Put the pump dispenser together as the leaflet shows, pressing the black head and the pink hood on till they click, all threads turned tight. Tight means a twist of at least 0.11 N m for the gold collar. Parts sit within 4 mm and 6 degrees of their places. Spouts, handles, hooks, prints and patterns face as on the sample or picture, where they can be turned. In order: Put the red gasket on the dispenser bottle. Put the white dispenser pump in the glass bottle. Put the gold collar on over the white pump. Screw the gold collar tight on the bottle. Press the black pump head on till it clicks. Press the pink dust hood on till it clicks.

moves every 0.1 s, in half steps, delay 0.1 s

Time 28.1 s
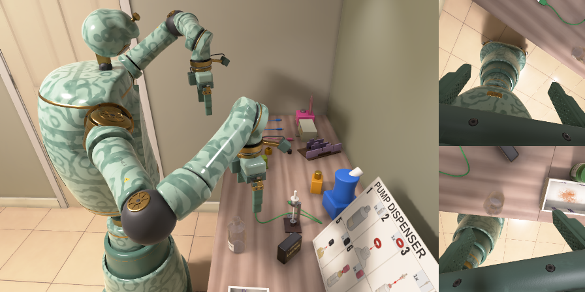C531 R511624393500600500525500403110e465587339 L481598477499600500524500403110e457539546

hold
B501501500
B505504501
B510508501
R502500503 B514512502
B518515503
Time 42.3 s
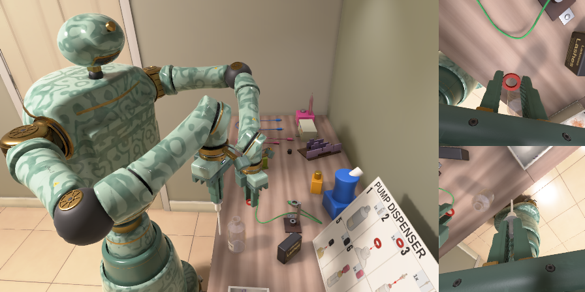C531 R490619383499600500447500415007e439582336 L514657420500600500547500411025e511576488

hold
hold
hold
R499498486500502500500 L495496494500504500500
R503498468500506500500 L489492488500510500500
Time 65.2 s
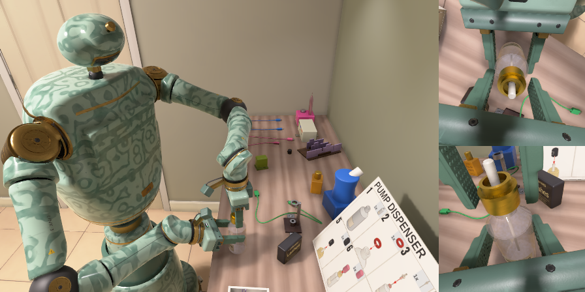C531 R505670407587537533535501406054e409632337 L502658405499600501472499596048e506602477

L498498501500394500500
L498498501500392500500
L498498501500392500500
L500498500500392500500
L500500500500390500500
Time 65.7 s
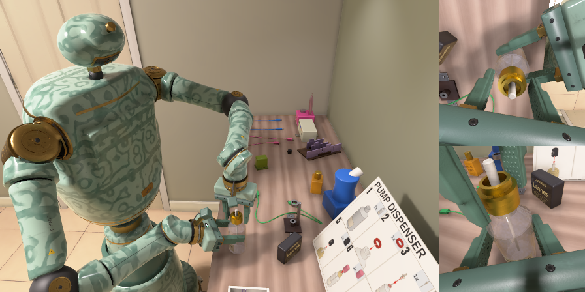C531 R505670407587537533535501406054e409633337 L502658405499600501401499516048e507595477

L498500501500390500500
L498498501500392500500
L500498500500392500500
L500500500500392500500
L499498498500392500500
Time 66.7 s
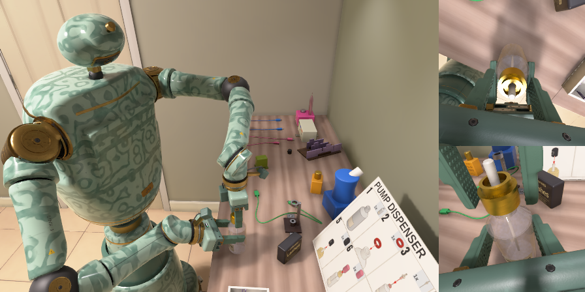C531 R505670407587537533535500406054e409633337 L502658405499600500534501406048e507580474

L498500501502438499500
L500498500500478500500
hold
L500500503500500500482
L498500501
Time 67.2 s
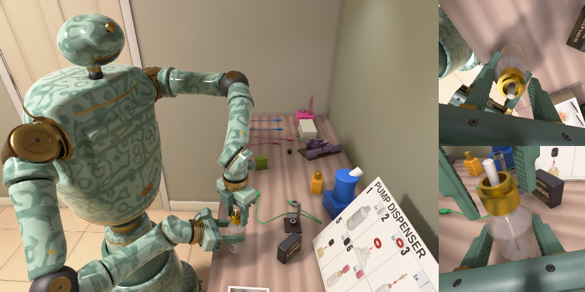C531 R505670407587537533535501406054e409632337 L502658405499600500567501426048e507578473

hold
hold
hold
hold
L498500501500546500500
L500500500500592500500
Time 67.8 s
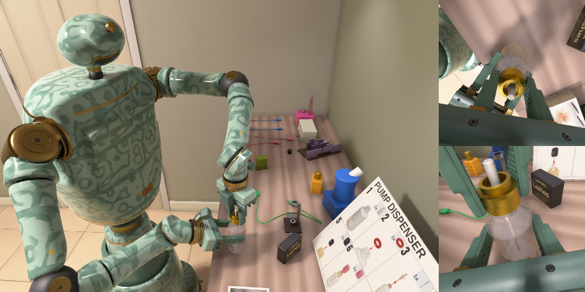C531 R505670407587537533535501406054e409633337 L502658405499600501556501417035e507579473

L500500500500608500500
L498500501500608500500
L498500501500608500500
L498500501501608502500
L498500501501608502500
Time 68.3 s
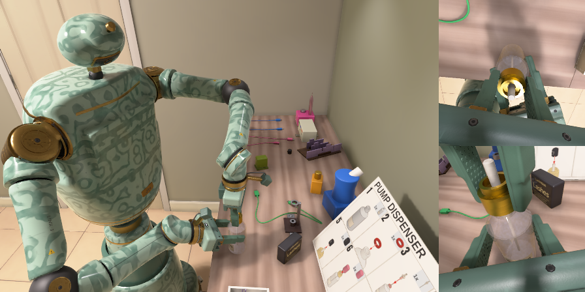C531 R505670407587537533535500406054e409632337 L502658405500600500458500409035e508587475

L500500503501608502500
L500500503501608502500
L500500503501608502500
L500500503501608502500
L500500503503608500500e494532502
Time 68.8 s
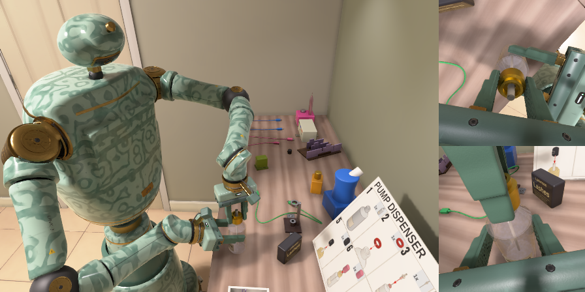C531 R505670407587537533535501406054e409632337 L502658404500600500402500480035e508593477

L500500503503608500500
L500500503503608500500
L500500503503608500500
L501500502503606500500
L501500502503608500500
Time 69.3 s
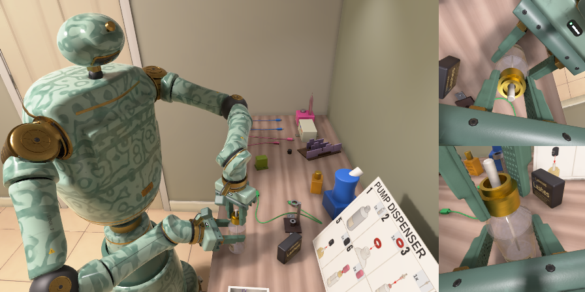C531 R505670407587537533535501406054e409632337 L502658404499600499440500580035e506601477

L501500504503608500500
L501500504503608500500
L502500503503608500500
L501500502503608498500
L501500502503608498500
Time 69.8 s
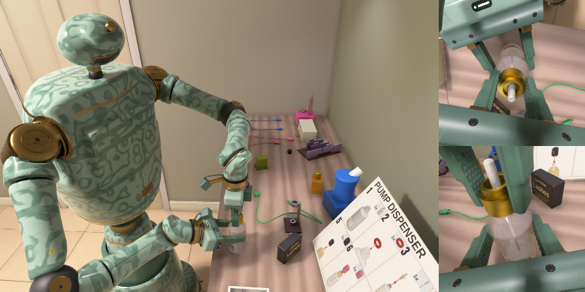C531 R505670407587537533535501406054e409632337 L502658405499600499538501593035e504607478

L501500502502608499500
L501500502502608499500e489524496
L501500502502608499500
L501500502502606499500
L501500502502608499500
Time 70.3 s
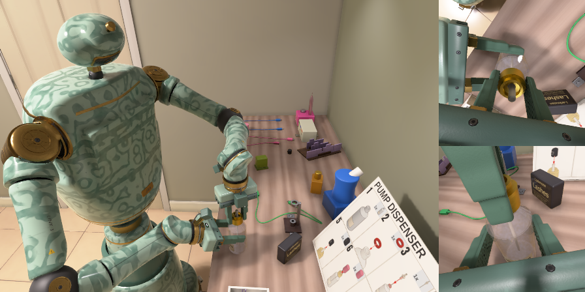C531 R505670407587537533535501406054e409633337 L502659405498600500599502515035e502613477

L500500500502600499513
L500500500500562500500
L500500500500522500500
hold
L497498500499492498500
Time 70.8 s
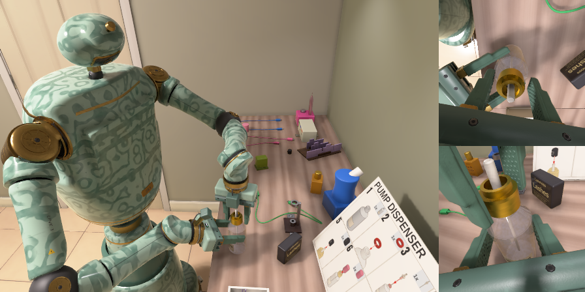C531 R505670407587537533535501406054e409632337 L502659405499600501594501467048e500615476

L497498500499456498500
L500500500500418500500
L500500500500400500500
L498498501500396500500e507486502
L498498501500398500500
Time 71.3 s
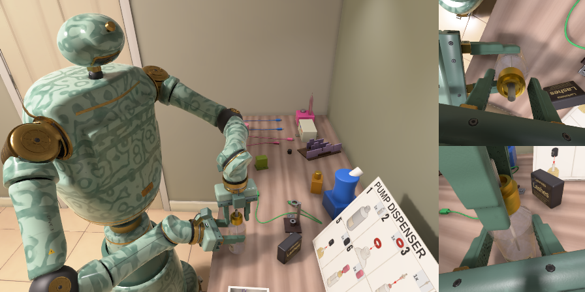C531 R505670407587537533535501406054e409632337 L502659405499600500593501537048e502611477

L500500500500398500500
L500500500500396500500
L498500501500398500500
L498498501500398500500
L500498500500398500500
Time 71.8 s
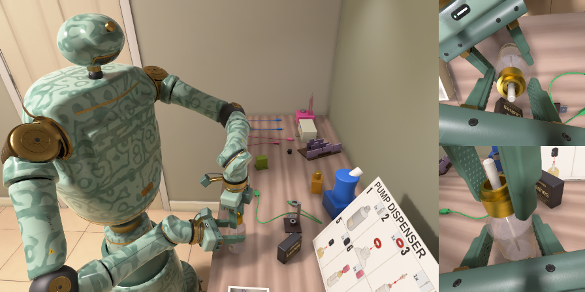C531 R505670407587537533535501406054e409632337 L502659405499600501520500598048e504606477

L500498500500398500500
L498498501500398500500
L498498501500398500500
L500500500500398500500
L500500500500398500500
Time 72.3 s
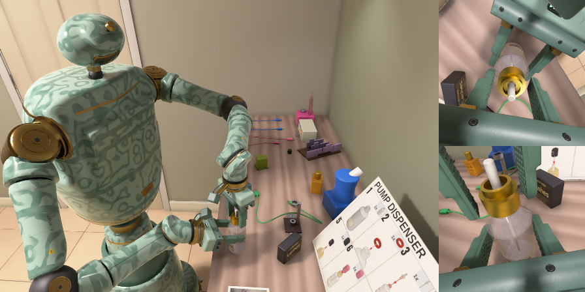C531 R505670407587537533535500406054e409632337 L502659405499600500430499572048e506600477

L500498500500398500500
L498498501500396500500e503484498
L498498501500396500500
L500500500500398500500
L501500502500396500500
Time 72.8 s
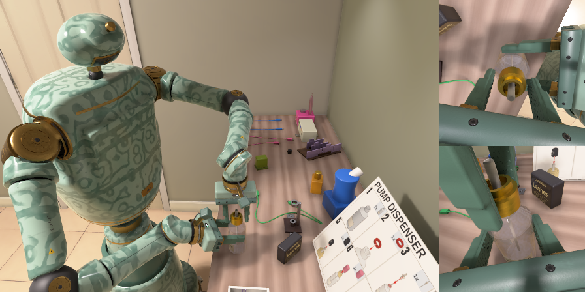C531 R505670407587537533535500406054e409632337 L502659405499600500402499482048e507595477

L498498501500398500500
L498498501500398500500
L500498500500398500500
L500498500500398500500
L499498498500398500500
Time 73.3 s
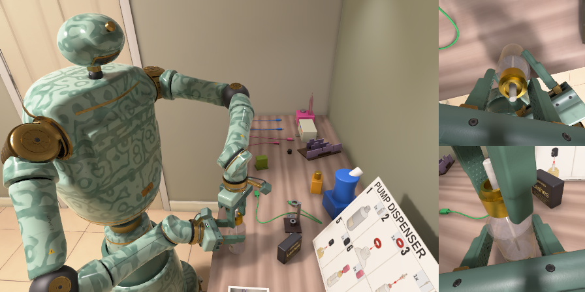C531 R505670407587537533535501406054e409632337 L502659405499600501460500408048e508588476

L497500500500398500500
L498500501500398500500
L498498501500404500500
L500498500500442500500
L500498500500480500500
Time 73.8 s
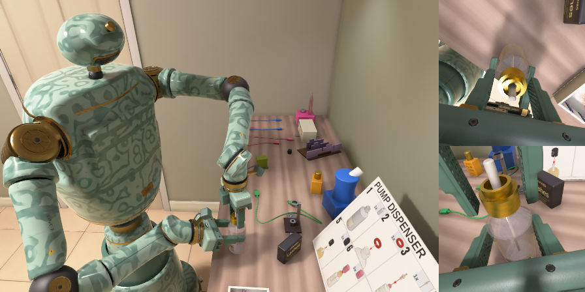C531 R505670407587537533535501406054e409632337 L502659405499600501542501409048e507582474

hold
L498500501500502500483
hold
hold
hold
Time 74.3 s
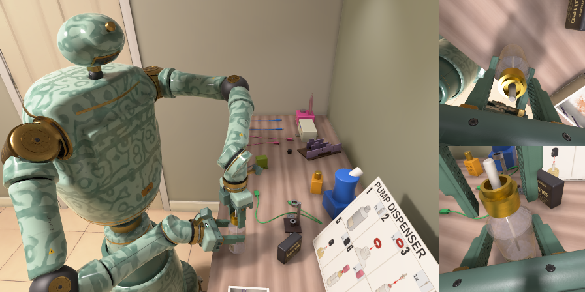C531 R505670407587537533535500406054e409632337 L502659405499600501543501410035e507582474

hold
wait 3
L500500500500542500500
L500500500500584500500
L500500500500600500500
L498500501500602500500
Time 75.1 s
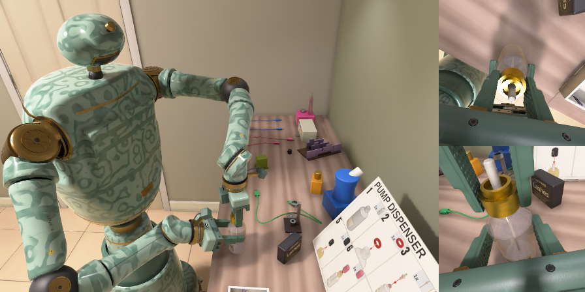C531 R505670407587537533535501406054e409632337 L502659405499600501503501400035e507586475

L500500503500600500500
L500500503501600502500
L500502500501602502500
L500502500501602502500
L500502503501600502500
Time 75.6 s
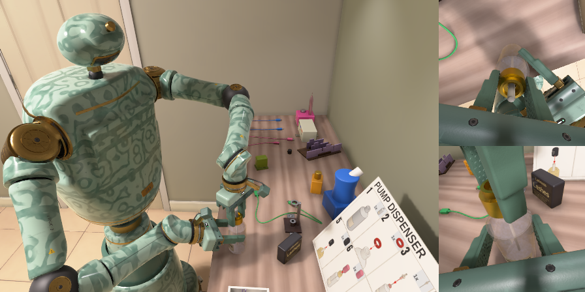C531 R505670407587537533535501406054e409632337 L502659404500600500420500440035e507592476

L500500503501600502500
L500502503501600502500
L501502502501602502500
L501502502501600502500
L500502503501600502500
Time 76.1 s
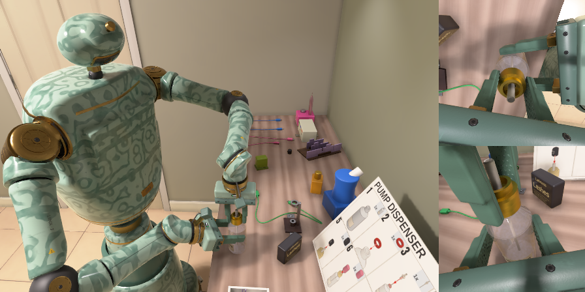C531 R505670407587537533535501406054e409632337 L502659404499600500405499532035e507598477

L500502503501600502500
L500502503503598500500
L500502503503584500500
R500500500500500500500 L500500500500488500500
hold
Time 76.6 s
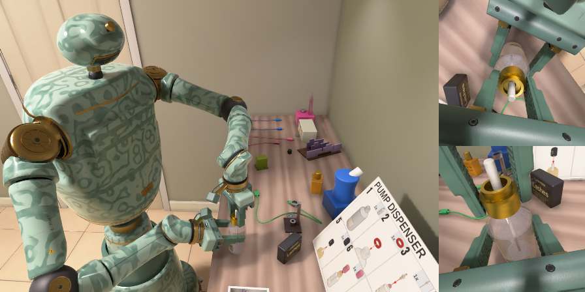C531 R505670407587537532534501406054e408633338 L502659405499600500454499589035e506601477

hold
hold
hold
L498500501500506500500
L498500501500512500500
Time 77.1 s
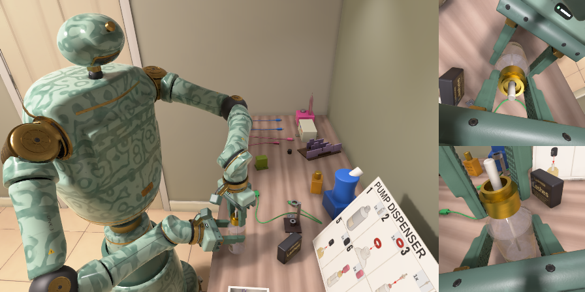C531 R505670407587537533535501406053e408632337 L502659405499600501441499581035e506601477

hold
hold
L500500500500506500500
L500500500500508500500
L498500501500506500500
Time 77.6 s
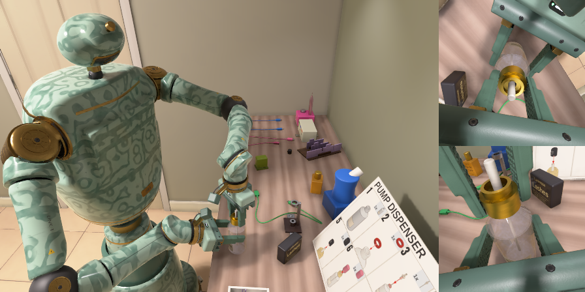C531 R505670407587537532535501406053e408633337 L503659405499600500447499585035e506601477

hold
hold
L498500501500508500500
L498500501500514500500
L498500501500510500500
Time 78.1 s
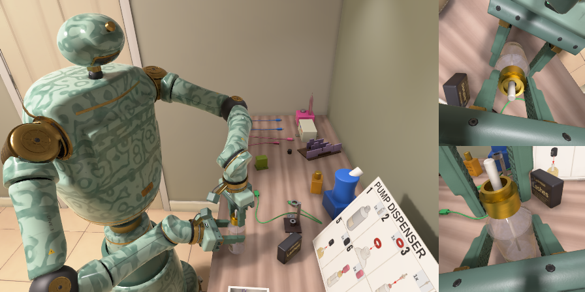C531 R505670407587537532535501406053e408633338 L502659405500600500452500588035e506601477

hold
hold
L499500498500512500500
L499500498500522500500
L498500501500526500500
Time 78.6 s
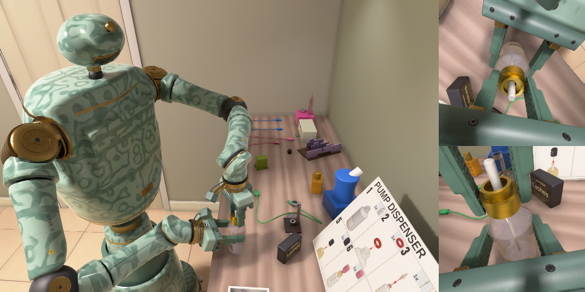C531 R505670407587537532534501406053e408633338 L503659404500600500459500591035e506602477

R498500501500498500500 L498500501500496500500
R500500500500498500500
hold
hold
hold
L500498500500506500500
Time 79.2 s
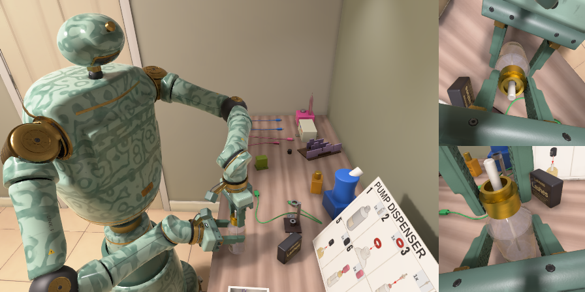C531 R505670407587537532534501406053e408633338 L503659405500600500457500590035e506602477

L500498500500512500500
hold
hold
L498498501500504500500
L498498501500508500500
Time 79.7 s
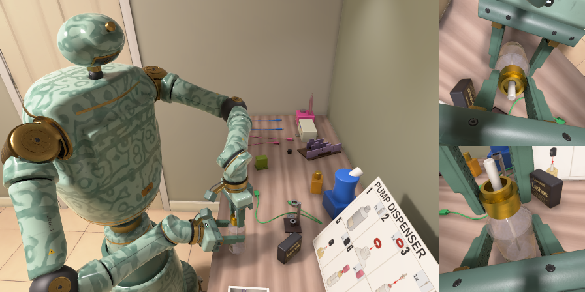C531 R505670407587537532534501406053e408633338 L503659404500600500462500593035e506602477

hold
hold
R498500501500498500496 L498500501500506500513
R498500501500498500509
hold
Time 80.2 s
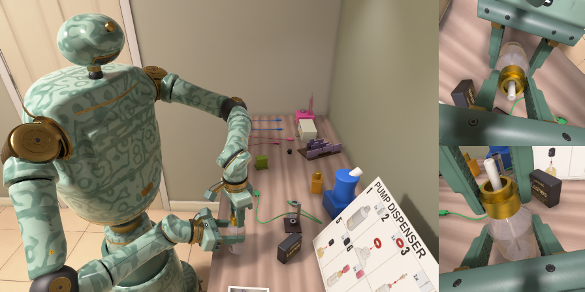C531 R505670407588537531533501406053e408633338 L502659404500600500465500594048e506602477

hold
R500498500500500500527 L500496500
L500484500
R498498501 L498468501
R489496498 L500444503500498500500
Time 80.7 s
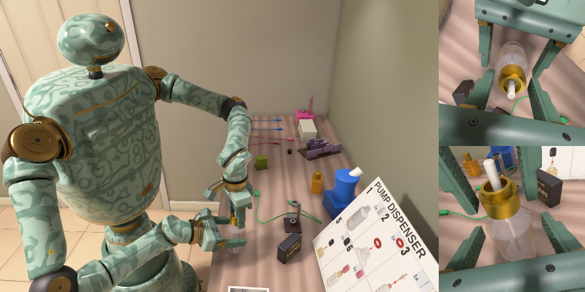C531 R505670407587537532534501406080e408633338 L503657404500600500466500594048e506600477

R477490492 L505426506500496500504
R460478480500500503500 L516434518501484502500
R450468467502500506488 L530456530501474502503
R468460447504504515500 L532476533500472500500
R492454429508508524486 L527490530500476500500
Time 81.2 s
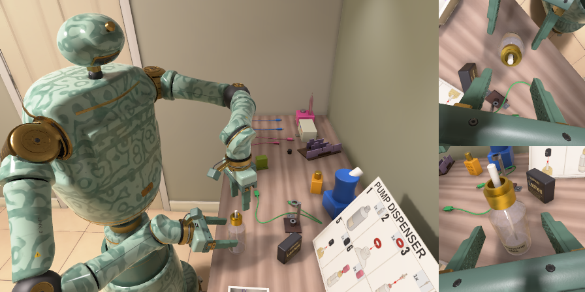C531 R496665401586540532533503406068e401625329 L507642409500600500453500588055e510589483

R504452419509510528500e509400446 L520496520500484500500
R509454418508510531491 L511498512500490500500
R510454420508510531500
R508454424507512530493 L501498502
R506460435505510524500
